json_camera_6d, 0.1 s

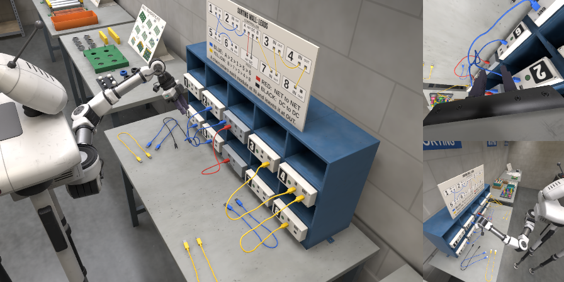R -119 -142 1617, 49 76 42, 27 -60 76, 32. Base. Camera 1173, 0 -78 -62
{"arm": {"position": [-0.119, -0.142, 1.617], "rotation": [-0.828, 0.256, 0.499, 0.271, -0.596, 0.756], "gripper": 0.032}, "base": [0.000, 0.000, 0.000]}

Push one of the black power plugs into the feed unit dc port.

{"arm": {"position": [-0.149, -0.132, 1.673], "rotation": [-0.747, 0.121, 0.653, 0.504, -0.538, 0.676], "gripper": 0.032}, "base": [0.000, 0.000, 0.000]}
